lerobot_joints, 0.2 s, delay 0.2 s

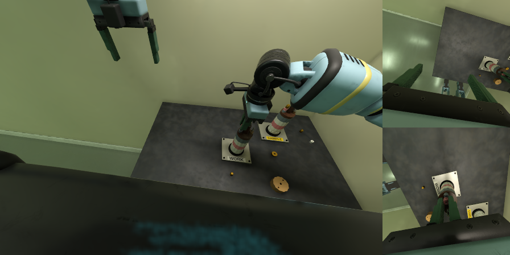R joints 104 36 -85 107 -89 94 -18, 444 -142 195, 0 0 -100, 100 -1 0, 12. L joints 142 36 -107 86 119 -98 48, 484 217 395, 0 0 -100, 0 -100 0, 110. Torso joints 489. Base. Camera 125 10 556, 61 8 -79, 13 -99 0
{"right_j1.pos": 103.6, "right_j2.pos": 35.5, "right_j3.pos": -85.3, "right_j4.pos": 106.5, "right_j5.pos": -89.4, "right_j6.pos": 94.4, "right_j7.pos": -18.2, "right_grip.pos": 11, "left_j1.pos": 141.5, "left_j2.pos": 35.8, "left_j3.pos": -107.2, "left_j4.pos": 86.1, "left_j5.pos": 119.1, "left_j6.pos": -97.7, "left_j7.pos": 47.8, "left_grip.pos": 100, "t1.pos": 489.0, "forward.pos": 0.0, "left.pos": 0.0, "turn_left.pos": 0.0}

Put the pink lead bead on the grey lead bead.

{"right_j1.pos": 102.2, "right_j2.pos": 35.6, "right_j3.pos": -86.1, "right_j4.pos": 106.7, "right_j5.pos": -91.0, "right_j6.pos": 93.1, "right_j7.pos": -18.2, "right_grip.pos": 20, "left_j1.pos": 141.5, "left_j2.pos": 35.8, "left_j3.pos": -107.2, "left_j4.pos": 86.1, "left_j5.pos": 119.1, "left_j6.pos": -97.7, "left_j7.pos": 47.8, "left_grip.pos": 100, "t1.pos": 489.0, "forward.pos": -0.1, "left.pos": 0.1, "turn_left.pos": 0.0}
